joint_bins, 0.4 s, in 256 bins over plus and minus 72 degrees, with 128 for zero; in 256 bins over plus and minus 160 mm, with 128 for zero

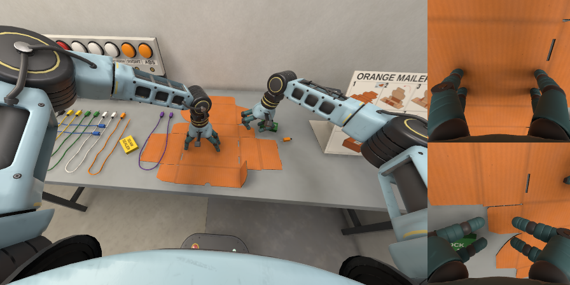R joints 83 32 -88 73 94 -79 -51, 566 -139 32, 1 21 -98, 0 98 21, 36, tips 19 -27 111, 19 26 111, -19 26 111, -19 -26 110. L joints 113 17 -130 93 -66 58 151, 476 73 14, 0 0 -100, 0 100 0, 112, tips 19 66 131, 19 -66 131, -19 -66 131, -19 66 131. Torso joints 668. Base. Head 4 53. Camera 125 4 500, 60 4 -80, 6 -100 0

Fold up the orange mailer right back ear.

128 128 127 127 128 130 127 84 128 128 128 128 128 128 128 128 128 128 128 128 128 128 128 128 128 128 128 231 128 128 128 128 128 128 128 128 128 128 128 128 128 128 128 128 128 128
